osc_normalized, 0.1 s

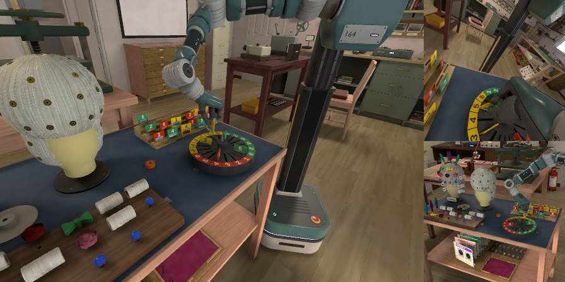R 269 -477 108, -15 1 -99, -51 86 9, 0, tips 15 37 124, 17 49 125, 7 45 63, -10 43 56, -22 41 51. Base. Camera 943 -396 414, -86 -9 -50, -13 99 4

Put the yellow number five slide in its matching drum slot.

[0.005, 0.017, -0.028, -0.003, 0.002, -0.034, 1.00, 0.000, 0.000, 0.000, 0.000, 0.000, 0.000, 0.000, 0.000, 0.000, 0.000, 0.000, 0.000, 0.000, 0.000, 0.000, 0.000, 0.000, 0.000]
